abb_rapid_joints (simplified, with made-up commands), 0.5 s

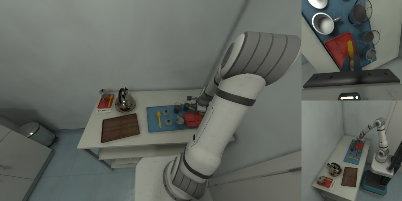R joints 31 19 128 7 18 -113, 462 -228 972, 25 -11 -96, 93 -23 27, 10. Torso joints 539. Base. Camera 4 146 1571, 69 -4 -72, -6 -100 0
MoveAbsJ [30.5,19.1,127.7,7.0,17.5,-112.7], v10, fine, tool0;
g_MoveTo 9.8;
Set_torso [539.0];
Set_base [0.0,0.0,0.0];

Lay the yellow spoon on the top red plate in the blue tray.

MoveAbsJ [24.4,21.5,132.2,-54.2,18.0,-58.0], v500, fine, tool0;
g_MoveTo 6.0;
Set_base [0.1,0.0,0.0];
